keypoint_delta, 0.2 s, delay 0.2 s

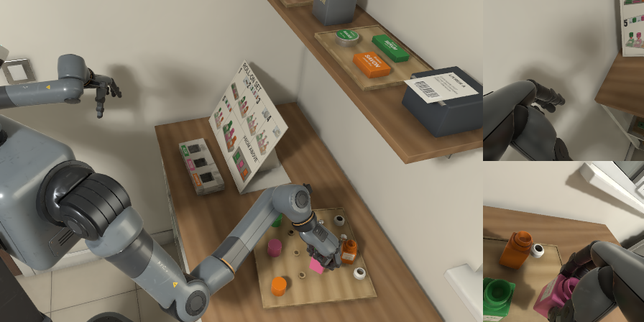R 240 967 618, 1 100 0, 83 0 -56, 34, tips 17 21 123, 26 71 124, 6 71 124, -13 40 61. L -429 823 1111, 0 100 1, -24 1 -97, 96, tips 17 13 122, 29 -106 123, 6 -107 125, -18 -107 121. Camera 1059, 1 70 72, 100 -2 0

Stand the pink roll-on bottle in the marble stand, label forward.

R437467572507499477495499524t503522494i499488497m500488496r500501497 L499500500
